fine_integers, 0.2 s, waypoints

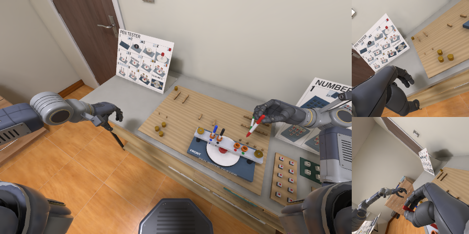R 372 -277 255, -47 88 -1, 88 47 -2, 5, tips 15 36 124, 24 56 126, 6 56 125, -10 43 56, -22 41 51. L 439 261 128, 0 0 -100, -93 38 0, 38, tips 15 -20 125, 24 -74 125, 6 -73 125, -10 -40 66, -21 -39 59. Base. Head 0 52. Camera 108 0 593, 62 0 -79, 0 -100 0
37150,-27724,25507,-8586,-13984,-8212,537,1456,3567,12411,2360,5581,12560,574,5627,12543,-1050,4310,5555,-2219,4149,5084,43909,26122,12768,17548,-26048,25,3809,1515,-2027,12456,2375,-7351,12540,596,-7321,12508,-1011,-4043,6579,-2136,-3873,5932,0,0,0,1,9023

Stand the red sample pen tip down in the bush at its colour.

35326,-25234,25372,-8288,-14084,-8145,0,1510,4770,12013,2219,5036,12341,546,5004,12267,-1071,4336,5518,-2150,4151,5151,43886,26113,12779,17547,-26046,41,3862,1502,-2032,12459,2372,-7356,12538,567,-7332,12509,-1015,-4045,6567,-2108,-3877,5936,2,-2,2,10,9027
